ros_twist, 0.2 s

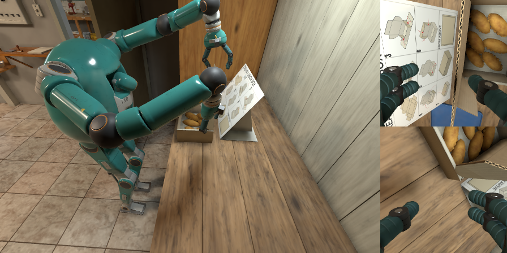R 555 -226 203, 5 42 -91, 42 81 40, 58, tips 0 -38 146, 12 37 147, -12 37 147. L 589 12 338, 26 1 -97, -97 -1 -26, 59, tips 0 38 146, 12 -37 147, -12 -38 147. Base. Camera 510 -752 599, -4 78 -62, 100 7 2

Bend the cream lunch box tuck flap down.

right_twist: {linear: {x: 0.002, y: -0.003, z: -0.003}, angular: {x: 0.00, y: 0.00, z: 0.00}}
right_gripper: {position: 0.059}
right_thumb: {thumb_x: 0.000, thumb_y: 0.000, thumb_z: 0.000}
right_index: {index_x: 0.000, index_y: 0.000, index_z: 0.000}
right_middle: {middle_x: 0.000, middle_y: 0.000, middle_z: 0.000}
left_twist: {linear: {x: 0.004, y: -0.001, z: -0.003}, angular: {x: 0.00, y: 0.00, z: 0.00}}
left_gripper: {position: 0.059}
left_thumb: {thumb_x: 0.000, thumb_y: 0.000, thumb_z: 0.000}
left_index: {index_x: 0.000, index_y: 0.000, index_z: 0.000}
left_middle: {middle_x: 0.000, middle_y: 0.000, middle_z: 0.000}
cmd_vel: {linear: {x: 0.000, y: 0.000}, angular: {z: 0.00}}
